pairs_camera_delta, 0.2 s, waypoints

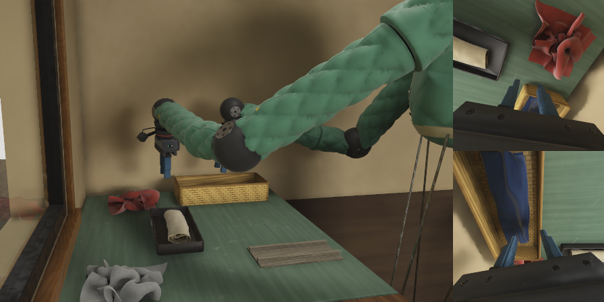R -21 56 1548, -20 96 19, 38 26 -89, 48. L -207 72 1455, -4 96 27, -39 -27 88, 36. Base. Camera 467, 1 -98 -18

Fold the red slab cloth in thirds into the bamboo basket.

R: position x=+0 y=-1 z=+0 rotation rx=+0.1 ry=+0.0 rz=+0.1 | L: position x=+0 y=-1 z=-1 rotation rx=+0.0 ry=+0.0 rz=+0.1 | base forward=+0 left=+0 turn_left=+0.0
